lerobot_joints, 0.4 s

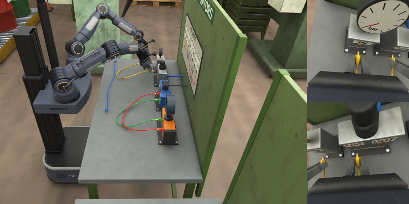R joints -24 70 24 61 -62 48 70, 606 172 69, 42 18 -89, 0 -98 -20, 17. L joints 35 41 30 86 -36 34 8, 606 306 68, 42 -19 -89, -1 -98 21, 17. Torso joints 492. Base. Camera 514 -1435 1027, 6 79 -62, 100 -4 5
{"right_j1.pos": -24.4, "right_j2.pos": 70.3, "right_j3.pos": 24.2, "right_j4.pos": 61.1, "right_j5.pos": -61.8, "right_j6.pos": 48.4, "right_j7.pos": 70.3, "right_grip.pos": 15, "left_j1.pos": 34.9, "left_j2.pos": 41.2, "left_j3.pos": 30.3, "left_j4.pos": 86.3, "left_j5.pos": -36.4, "left_j6.pos": 34.4, "left_j7.pos": 8.4, "left_grip.pos": 15, "t1.pos": 491.7, "forward.pos": 0.0, "left.pos": 0.0, "turn_left.pos": 0.0}

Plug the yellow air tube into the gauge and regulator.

{"right_j1.pos": -23.7, "right_j2.pos": 71.9, "right_j3.pos": 24.9, "right_j4.pos": 57.5, "right_j5.pos": -60.9, "right_j6.pos": 49.3, "right_j7.pos": 66.7, "right_grip.pos": 0, "left_j1.pos": 33.5, "left_j2.pos": 43.2, "left_j3.pos": 30.3, "left_j4.pos": 82.6, "left_j5.pos": -36.3, "left_j6.pos": 36.3, "left_j7.pos": 7.7, "left_grip.pos": 0, "t1.pos": 491.7, "forward.pos": 0.0, "left.pos": 0.0, "turn_left.pos": 0.0}
